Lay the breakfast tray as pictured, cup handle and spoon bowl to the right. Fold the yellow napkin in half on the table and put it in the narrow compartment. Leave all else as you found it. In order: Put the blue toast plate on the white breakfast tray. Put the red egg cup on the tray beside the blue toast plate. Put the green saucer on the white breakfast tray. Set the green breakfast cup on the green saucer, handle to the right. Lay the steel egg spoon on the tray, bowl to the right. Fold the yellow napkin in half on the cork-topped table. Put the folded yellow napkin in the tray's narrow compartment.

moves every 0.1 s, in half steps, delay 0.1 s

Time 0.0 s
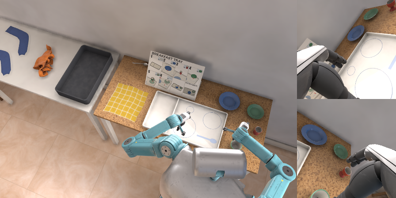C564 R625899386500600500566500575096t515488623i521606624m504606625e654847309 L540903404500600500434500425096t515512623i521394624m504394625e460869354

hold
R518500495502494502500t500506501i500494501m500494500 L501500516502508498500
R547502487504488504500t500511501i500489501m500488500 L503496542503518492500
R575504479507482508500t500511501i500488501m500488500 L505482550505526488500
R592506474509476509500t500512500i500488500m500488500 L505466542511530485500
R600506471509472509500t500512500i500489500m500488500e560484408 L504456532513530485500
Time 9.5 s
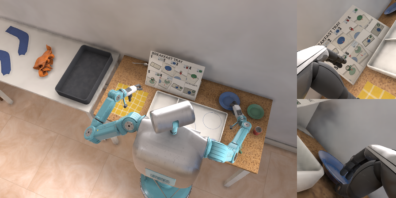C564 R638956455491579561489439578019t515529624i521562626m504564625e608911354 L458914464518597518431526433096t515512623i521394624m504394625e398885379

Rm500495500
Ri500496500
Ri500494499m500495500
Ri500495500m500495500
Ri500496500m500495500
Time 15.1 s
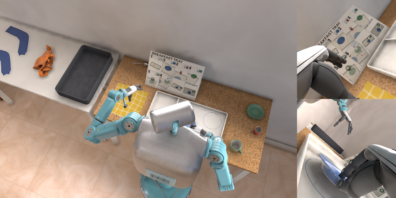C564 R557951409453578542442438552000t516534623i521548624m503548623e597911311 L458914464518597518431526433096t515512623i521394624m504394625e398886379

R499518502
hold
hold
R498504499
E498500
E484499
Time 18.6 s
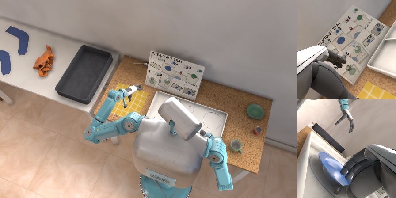C564 R557954409454579541441438553024t515525624i521565625m504564625e596912311 L458914464518597518431526433096t515512623i521394624m504394625e398886379

R521486481
R518478481t500503500
R517462483t500506500
R514450486t500507500
R512446489
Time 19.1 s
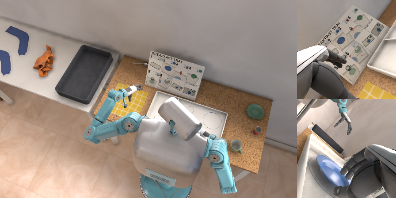C564 R563948404454579541441438553026t515524624i521565625m504565625e600908306 L458914464518597518431526433096t515512623i521394624m504394625e398886379

R509456492
R504476495
R501494498
hold
hold
hold
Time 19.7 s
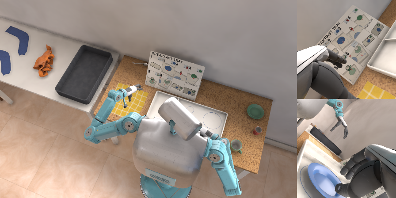C564 R565939403454579541441438553021t515529624i521565625m504565625e604904303 L458914464518597518431526433096t515512623i521394624m504394625e398886379

R530498502497506497500t500498500i500502501m500502500
R561494502494512492500t500492500i500508501m500508500
R584490503492514491500t500487500i500513500m500513500
R597490503489516491500t500483500i500516500m500517500
R602492503488518490500t500482500i500517500m500517500
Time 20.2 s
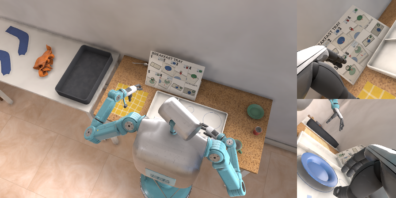C564 R579938403462583541443444560040t515520625i521574626m504575625e609901302 L458914464518597518431526433096t515512623i521394624m504394625e398886379

R602490503488520490500m500512500
R602490503489520491500
R603490506489520491500
R603490506488518490500
R603490506487518491500
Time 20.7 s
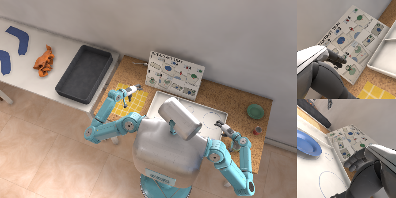C564 R607935404476590537451456575070t515504625i522589626m504589625e618893301 L458914464518597518431526433096t515512623i521394624m504394625e398886379

R604490504487520491500
R604490504487520491500
R601490504487518494500
R603490506487518494500
R604492504485520493500
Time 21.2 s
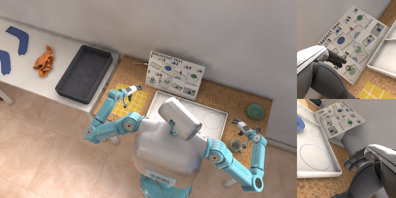C564 R639933405488596527464471589070t515504625i522589626m504589625e629885307 L458914464518597518431526433096t515512623i521394624m504394625e398886379

R604490504485520493500e538466530
R603490506485518496500e538466535
R603490506485518496500
R600494506485520496500
R590498505485518496500
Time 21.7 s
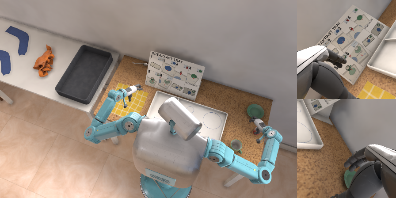C564 R667931406496599515480485597070t515504625i522589626m504589625e639877317 L458914464518597518431526433096t515512623i521394624m504394625e398886379

R563514503490512497500
R534528503
R513522500
hold
hold
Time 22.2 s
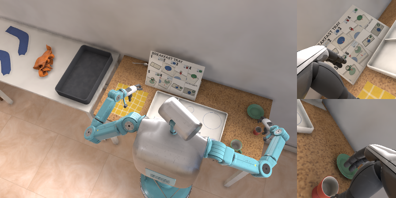C564 R676934406498599510485489598070t515504625i522589626m504589625e640879324 L458914464518597518431526433096t515512623i521394624m504394625e398886379

hold
hold
R500502500
R500510500
R500526500500502500500
R499538502
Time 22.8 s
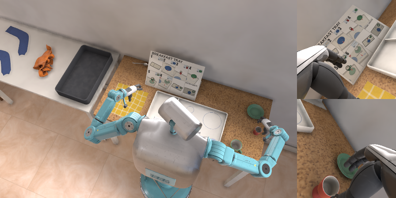C564 R676936406498599511485489598070t515504625i522589626m504589625e640879324 L458914464518597518431526433096t515512623i521394624m504394625e398886379

R499542502
R499538502
R500530500
R500524500
R500522500
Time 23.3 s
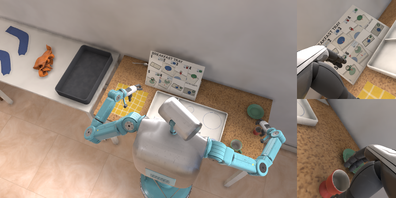C564 R676946407498599511486489598070t515504625i522589626m504589625e637885327 L458914464518597518431526433096t515512623i521394624m504394625e398886379

R500518500
hold
hold
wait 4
R501498498
hold
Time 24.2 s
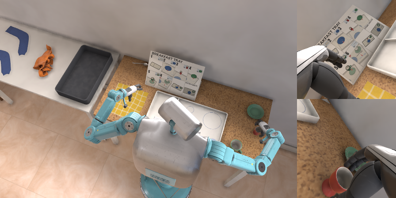C564 R676948407498599511486489598070t515504625i522589626m504589625e637886328 L458914464518597518431526433096t515512623i521394624m504394625e398886379

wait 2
Rt500504500i500496500m500495500
hold
Rt500504500m500495500
Rt500504500i500496500m500495500
Rt500504500i500496500m500495500
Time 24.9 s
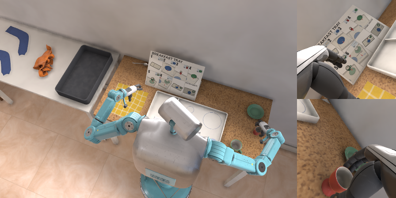C564 R676948407498599511486489598062t515508625i521585626m504585625e637886328 L458914464518597518431526433096t515512623i521394624m504394625e398886379

Rt500504500i500496500m500495500
Rt500504500i500495500m500495500
Rt500504500i500495500m500495500
Rt500504500i500495500m500495500
Rt500504500i500494500m500495500
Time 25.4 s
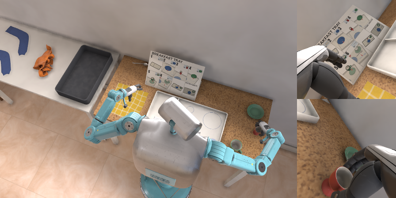C564 R676948407498599511486489598048t515514625i521578626m504576625e637886328 L458914464518597518431526433096t515512623i521394624m504394625e398886379

Rt500504500i500494500m500495500
Rt500499500i500499500m500495500
Rt500503499i500497499m500499499
Rt501508499i499495499m500499499
Rt501514498i499492498m500498499
hold
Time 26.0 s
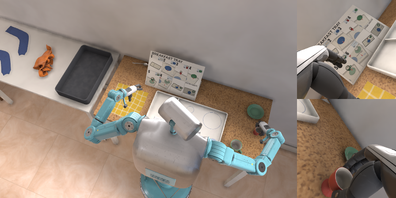C564 R676948407498599510486489598043t515515624i521574625m504572625e637886328 L458914464518597518431526433096t515512623i521394624m504394625e398886379

R500488500t501513498i500491498m500496499
R499470502i500491499
R492450504
R477438509
R452446520e512464471
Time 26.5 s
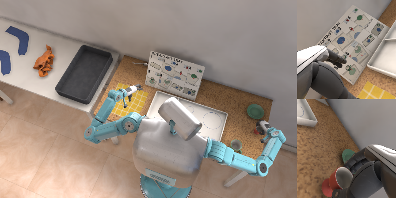C564 R676942407498599510486489598041t515517624i522574626m504572625e638883325 L458914464518597518431526433096t515512623i521394624m504394625e398886379

R423470532
R407490539
R401496539
R400496541
R400496541
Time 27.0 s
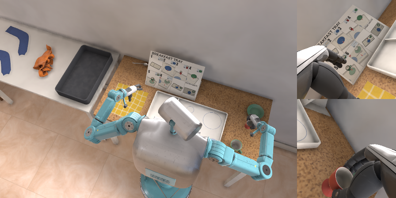C564 R655935415499599510486490598041t515517624i522574626m504572625e639878320 L458914464518597518431526433096t515512623i521394624m504394625e398885379

R401496542
R403496541
R400496541
R400498541
R400500541
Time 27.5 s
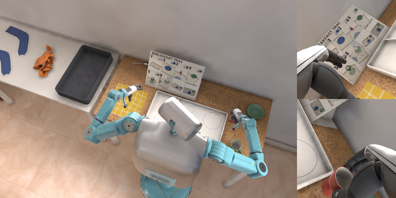C564 R628934426499599510486490598041t515517624i522574626m504572625e636886326 L458914464518597518431526433096t515512623i521394624m504394625e398885379

R401500539
R401500539
R401502542
R401502542
R401502539t500512498
